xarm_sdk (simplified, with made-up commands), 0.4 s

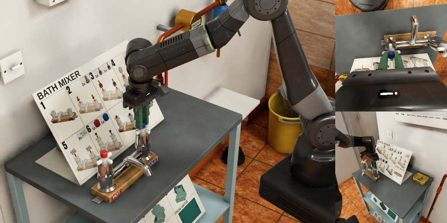R 461 330 151, 0 0 -100, -18 98 0, 18. Base. Camera -501 1161 1046, 59 -58 -56, -70 -72 0
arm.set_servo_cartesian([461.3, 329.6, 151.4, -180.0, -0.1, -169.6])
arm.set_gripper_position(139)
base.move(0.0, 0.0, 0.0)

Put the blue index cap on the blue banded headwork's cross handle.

arm.set_servo_cartesian([460.7, 329.0, 153.7, -180.0, -0.1, -169.6])
arm.set_gripper_position(278)
base.move(-0.1, 0.0, 0.0)
